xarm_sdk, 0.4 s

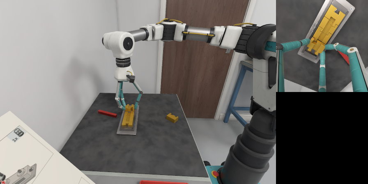R 626 -76 47, 0 0 -100, 100 -4 0, 33, tips 0 -42 200, 10 9 200, -11 8 200. Base. Camera 565 473 408, 1 -89 -46, -100 0 -2
arm.set_servo_cartesian([626.3, -75.6, 47.3, -179.9, -0.1, 87.7])
arm.set_gripper_position(160)
arm.move_thumb(0.0, -42.2, 200.0)
arm.move_index(9.6, 8.6, 199.9)
arm.move_middle(-10.7, 8.2, 199.8)
base.move(0.0, 0.0, 0.0)

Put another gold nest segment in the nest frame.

arm.set_servo_cartesian([627.7, -74.5, 40.9, -180.0, -0.1, 87.6])
arm.set_gripper_position(90)
arm.move_thumb(0.0, -12.7, 194.0)
arm.move_index(1.8, -12.5, 192.9)
arm.move_middle(-3.3, -11.5, 193.4)
base.move(0.1, -0.1, 0.0)
